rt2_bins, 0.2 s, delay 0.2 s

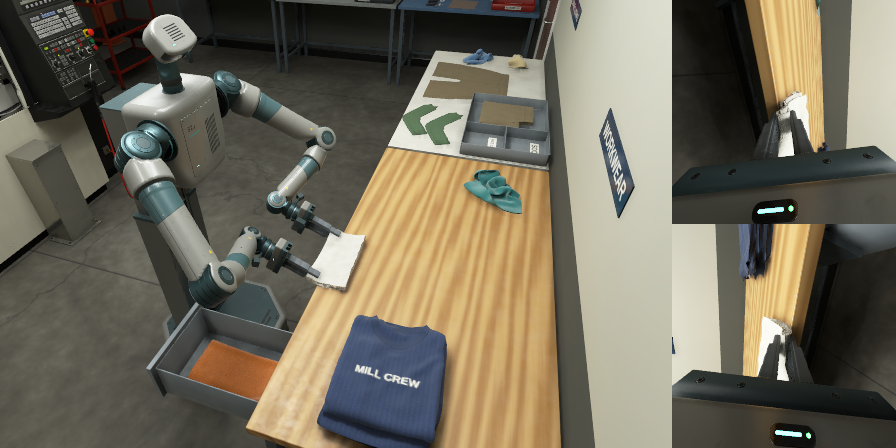R 540 -112 837, 91 0 -41, -41 0 -91, 14. L 538 111 836, 92 1 -40, 40 0 92, 21. Base. Camera 975 -1094 1941, -26 73 -63, 95 32 -2

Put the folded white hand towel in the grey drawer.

0 128 128 128 128 128 128 228 127 128 127 128 128 128 234 128 128 128
